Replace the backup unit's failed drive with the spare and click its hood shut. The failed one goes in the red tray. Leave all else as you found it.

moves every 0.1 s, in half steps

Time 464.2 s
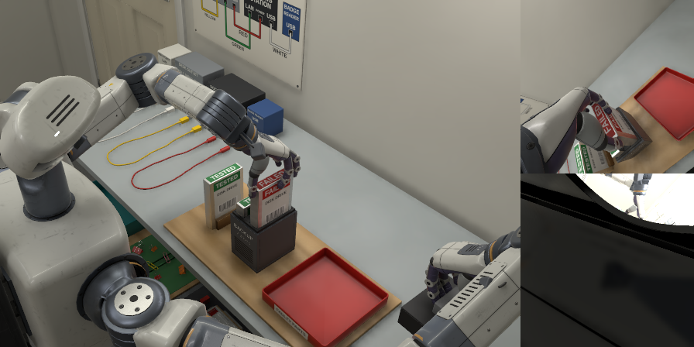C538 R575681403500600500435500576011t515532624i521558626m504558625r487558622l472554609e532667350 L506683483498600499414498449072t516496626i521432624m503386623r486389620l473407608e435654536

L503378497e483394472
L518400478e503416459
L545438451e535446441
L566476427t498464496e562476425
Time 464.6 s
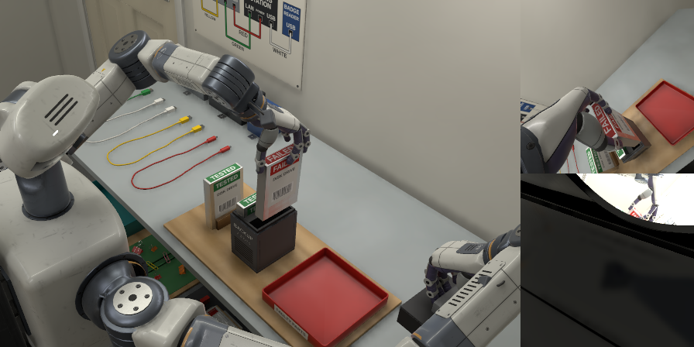C538 R575681403500600500435500576011t515532624i521558626m504558625r487558622l472554609e532667350 L511666476498600498414498449072t515496626i521432624m503386623r487389620l473407608e436638527

L576500417e566484415
L572516419e554476413
L564534425500498500500e539468416
L550554441e533488435
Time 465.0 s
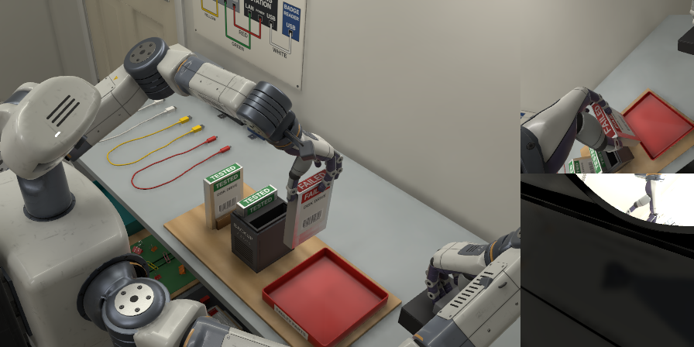C538 R575681403500600500435500576011t515532624i520558626m504558625r487558622l472554609e532667350 L525671460497600499414497448072t515496626i521432624m503386623r487389620l473407608e447633510

L534572463e529516466
L519586483e523534493
L506590495e519548509
L499582499
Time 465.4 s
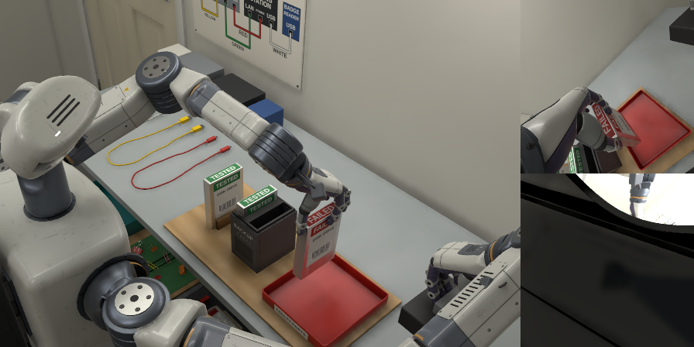C538 R575681403500600500435500576011t515532624i521558626m504558625r487558622l472554609e532667350 L529689456497600498415497448072t515496626i521432624m503386623r487389620l473407608e452639506

Rt501517494r500497499 L497564500
L499538501501500499500
L499516499
hold
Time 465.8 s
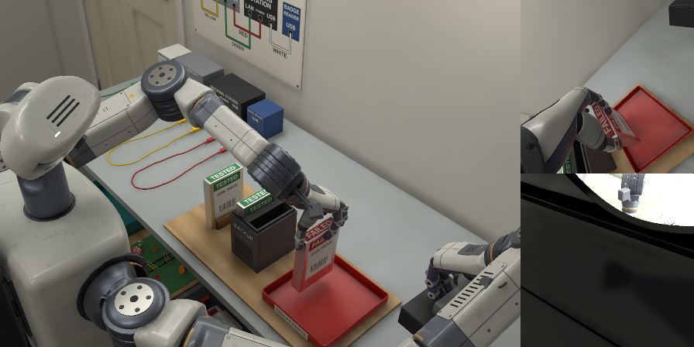C538 R575681403500600500435500576011t515532624i520558626m504558625r487557622l472554609e532667350 L529697456498600499415497448072t515496626i521432624m503386623r487389620l473407608e454645507

Lm503522503r502514503
hold
L499500501
L496516501500500497500
L490534501500500494500e502526514
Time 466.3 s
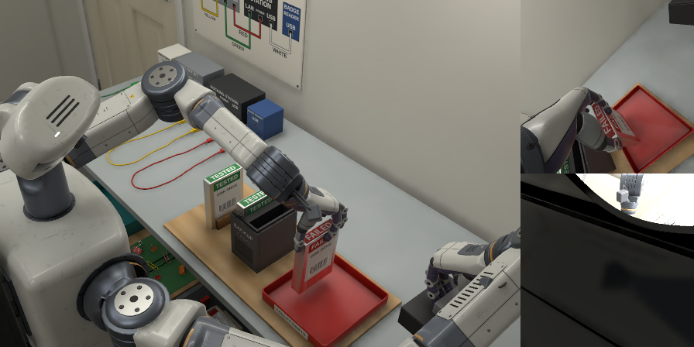C538 R575681403500600500435500576011t515532624i520558626m504558625r487557622l472554609e532667350 L529699456499600499414498448072t515496626i521432624m503386623r487389620l473407608e454645508

L490538501500500494500e503540519
L493530501499500496500e505534512
L497520500e503520506
L499514499
